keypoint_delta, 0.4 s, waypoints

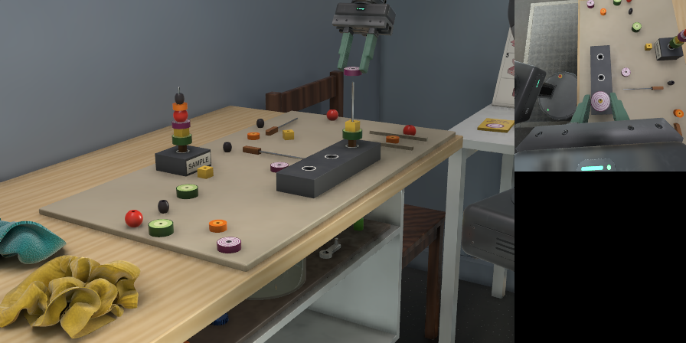R 180 250 1424, -26 87 -42, -85 0 53, 35. Base. Camera 461, -1 31 95, 100 3 0

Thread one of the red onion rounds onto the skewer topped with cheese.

R500506498495500502503500497 B500500500
